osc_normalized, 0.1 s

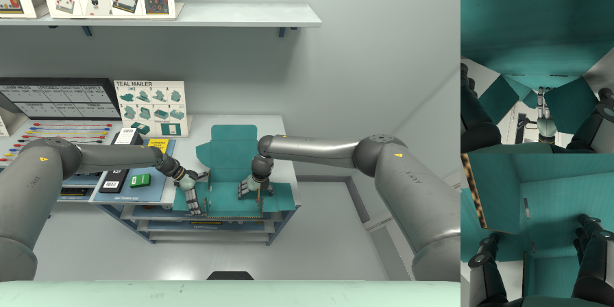R 501 -112 868, 0 0 -100, 2 100 0, 125, tips 0 -72 145, 23 70 146, 0 71 146, -23 71 146. L 500 104 871, -21 -67 -71, 96 -27 -3, 126, tips 0 103 124, 23 -101 129, 0 -100 130, -23 -103 128. Base. Head 0 52. Camera 130 1 1639, 61 0 -79, 0 -100 0

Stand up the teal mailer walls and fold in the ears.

[0.000, 0.000, 0.000, 0.000, 0.000, 0.000, -0.75, 0.000, 0.000, 0.000, 0.000, 0.000, 0.000, 0.000, 0.000, 0.000, 0.000, 0.000, 0.000, -0.028, -0.020, 0.002, -0.014, 0.000, 0.049, -0.99, 0.000, 0.000, 0.000, 0.000, 0.000, 0.000, 0.000, 0.000, 0.000, 0.000, 0.000, 0.000, 0.000, 0.000, 0.000, 0.000, 0.000]
